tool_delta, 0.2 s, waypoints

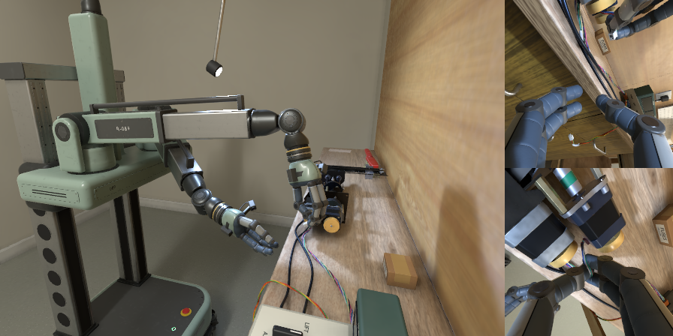R 146 307 627, 20 93 -30, 57 -35 -74, 0, tips 0 -2 144, 12 1 146, -12 1 145. L 41 370 625, 76 20 -62, -16 -87 -47, 16, tips 0 17 145, 12 -16 147, -12 -16 147. Camera 1224, 0 27 96, 100 0 0

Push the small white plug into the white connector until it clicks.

R500500500500499500500t500508497i500492496m500493497 L436487502510500457501t500500500i500500500m500500500
